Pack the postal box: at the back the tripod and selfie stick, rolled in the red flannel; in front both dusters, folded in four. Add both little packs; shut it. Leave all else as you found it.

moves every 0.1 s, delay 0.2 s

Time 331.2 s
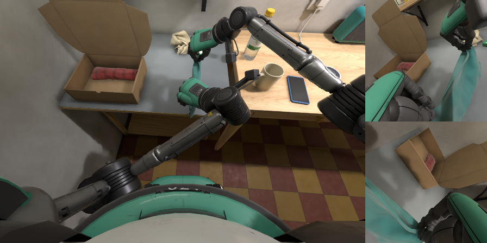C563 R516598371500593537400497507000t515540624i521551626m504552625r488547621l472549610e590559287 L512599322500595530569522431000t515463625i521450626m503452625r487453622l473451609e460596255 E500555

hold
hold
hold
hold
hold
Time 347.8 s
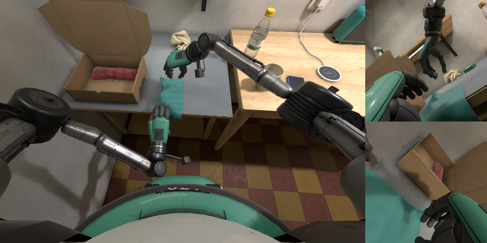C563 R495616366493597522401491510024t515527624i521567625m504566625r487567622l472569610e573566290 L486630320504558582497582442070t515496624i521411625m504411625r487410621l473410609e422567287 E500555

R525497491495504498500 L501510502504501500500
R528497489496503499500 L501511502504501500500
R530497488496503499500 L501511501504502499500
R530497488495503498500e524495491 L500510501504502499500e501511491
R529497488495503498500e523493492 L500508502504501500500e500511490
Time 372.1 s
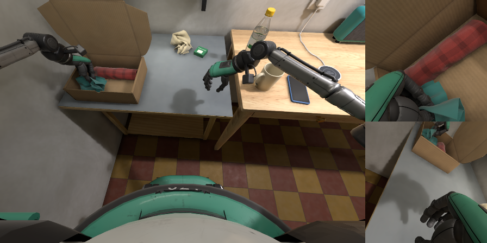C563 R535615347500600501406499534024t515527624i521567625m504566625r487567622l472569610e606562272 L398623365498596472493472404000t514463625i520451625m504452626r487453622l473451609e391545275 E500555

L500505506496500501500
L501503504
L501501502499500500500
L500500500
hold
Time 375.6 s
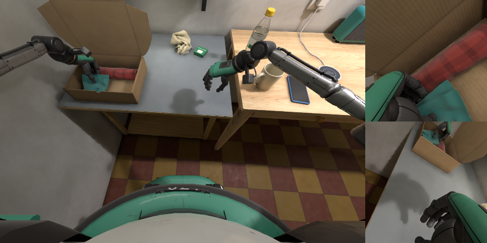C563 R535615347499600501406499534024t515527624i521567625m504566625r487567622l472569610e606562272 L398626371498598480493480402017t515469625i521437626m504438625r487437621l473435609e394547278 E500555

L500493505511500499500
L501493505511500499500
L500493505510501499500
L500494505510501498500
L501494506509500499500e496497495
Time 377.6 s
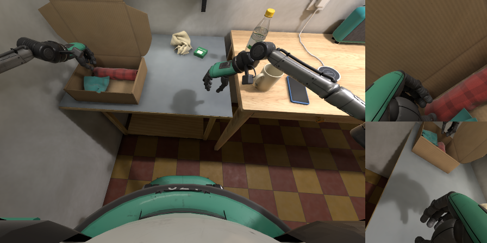C563 R535616347499600501406499534024t515527624i521567625m504566625r487567622l472569610e606562272 L400612378501598517493517402017t515469625i521437626m504438625r487437621l473435609e385544266 E500555

L500494494499500500500
L501494494498500500500
L501494493498500500500
L501494492498500500500
L501495492498500500500
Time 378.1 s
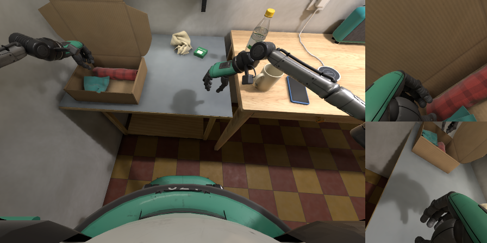C563 R535616347499600501406499534024t515527624i521567625m504566625r487567622l472569610e606562272 L400608375501599516493516402017t515469625i521437626m504438625r487437621l473435609e383542264 E500555

L501495492498500500500
L500495490498500500500
L501496490498500500500
L501496489498500500500
L501497489498500500500
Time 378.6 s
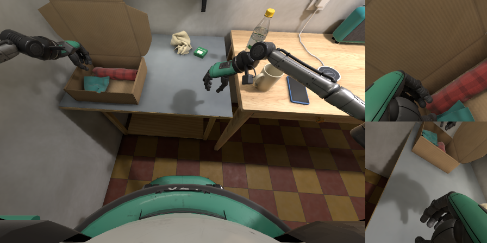C563 R535616347499600501406499534024t515527624i521567625m504566625r487567622l472569610e606562272 L400606370501599512493512401017t515469625i521437626m504438625r487437621l473435609e381540260 E500555

L501497488498500500500
L500498489498500500500
L500499493
hold
hold
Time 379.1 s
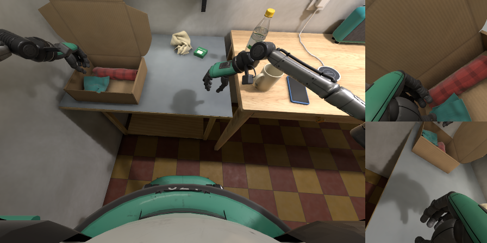C563 R535616347499600501406499534024t515527624i521567625m504566625r487567622l472569610e606562272 L401604365501600509493509401017t515469625i521437626m504438625r487437621l473435609e379538256 E500555

hold
Lt504498500i501496501m500499500
Lt528486496i502474501m499488504r500495502l499499500
Lt546468484i504444491m499456504r499477503l496488500
Lt546452468i504436480m500428490r497446496l491471496
Lt521445457i504447472m501431479r496433482l488456487
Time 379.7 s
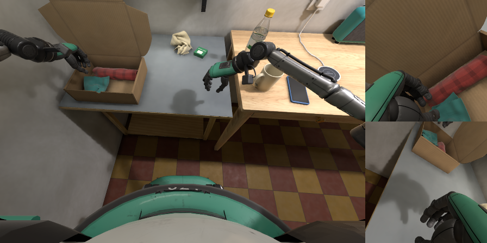C563 R535616347499600501406499534024t515527624i521567625m504566625r487567622l472569610e606562272 L401604364501600509493509401021t531463624i522423627m504431628r487434622l472435609e379538256 E500555

Lt496454462m501453475r497448478l491456478
Lt490473477i501488488l495471481
Lt494491492i499500500m500494494r500492493l498488489
Lt499507506i493523519m500519513r500507505l499498498
Lt494523514i490555529m499567518r502544518l502520513
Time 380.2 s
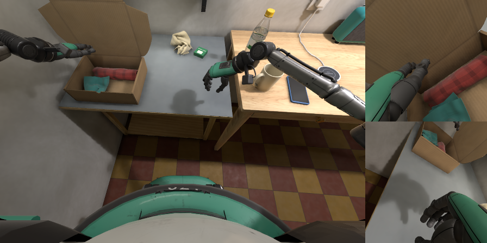C563 R535616347499600501406499534024t515527624i521567625m504566625r487567622l472569610e606562272 L401604364501600509493509401029t560398575i527359599m504350606r483362604l459380589e379538256 E500555

Lt482536513i493581522m501598487r505587499l511562511
Lt469544501i497571507m502583459r507586462l517578482
Lt471537494m503541455r505553446l515559462
Li501515497l509522461
Lt490512497i500504499l504503482
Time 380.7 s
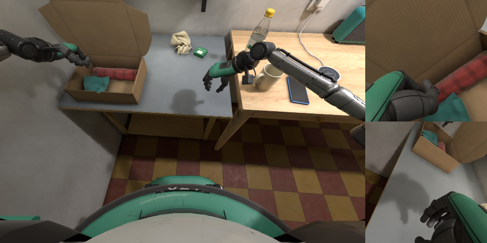C563 R535616347499600501406499534024t515527624i521567625m504566625r487567622l472569610e606562272 L401604364501600509493509401000t537438587i517443627m505453591r489455591l471453589e379538256 E500555

Lt496503497m500500495l501500493
L500502498497501500500t498502498i500502499
L499506494494502501500i500501500
L498509491492503501500i500501500
L498510490491503501500
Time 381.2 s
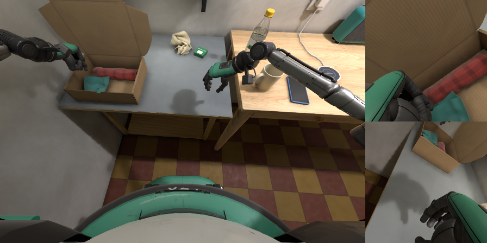C563 R535616347499600501406499534024t515527624i521567625m504566625r487567622l472569610e606562272 L401605364501600506492506401000t522455581i517452624m506456575r490459567l478462560e379538256 E500555

L498510491490503501500
L498510491490503501500
L498510491490503501500
L498510491491502502500
L498510491491502502500
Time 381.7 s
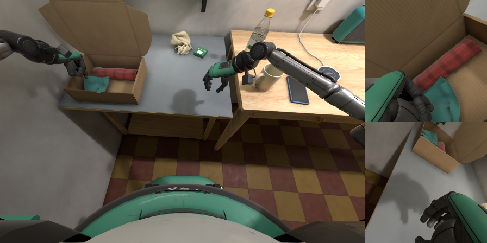C563 R535616347499600501406499534024t515527624i521567625m504566625r487567622l472569610e606562272 L399611358499599489487489402000t522456580i517452625m506456575r490459567l478462560e380539259 E500555

L498510490491503501500e503499507
L498508492492502500500
L499503497496501500500
hold
hold
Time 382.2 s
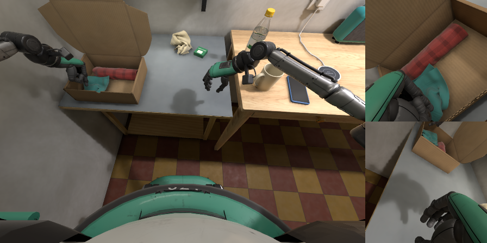C563 R535616347499600501406499534024t515527624i521567625m504566625r487567622l472569610e606562272 L398615353496596474483474405000t522456580i517452625m506456575r490459567l478462560e382540262 E500555

L500500500500501500500
L501502500498504500500
L501504501496508500500
L501506501496510499500
L501506501496510499500
L500506501496510499500
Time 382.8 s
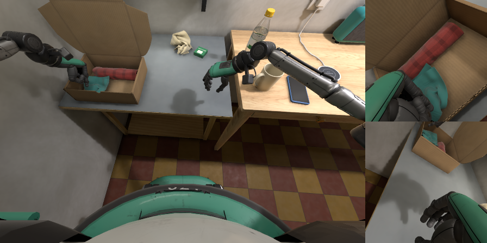C563 R535616347499600501406499534024t515527624i521567625m504566625r487567622l472569610e606562272 L398616353494596471477471407000t522456580i517452625m506456575r490459567l478462560e383540264 E500555

L500506500496510499500
L501506500496510499500
L501505501495510500500
L501505501495510500500
L501505501496510499500
